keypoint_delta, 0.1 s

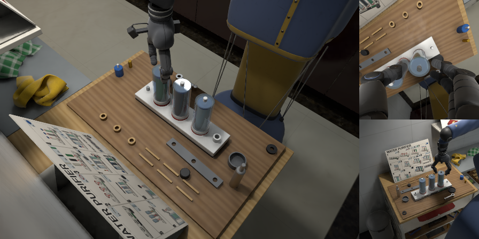R -33 566 590, -1 100 0, -25 0 97, 57, tips 0 -40 176, 15 39 178, -15 39 178. Camera 760, 3 82 58, 100 -4 0

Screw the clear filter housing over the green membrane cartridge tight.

R500500501530499511468499490t500501500i500500500m500500500
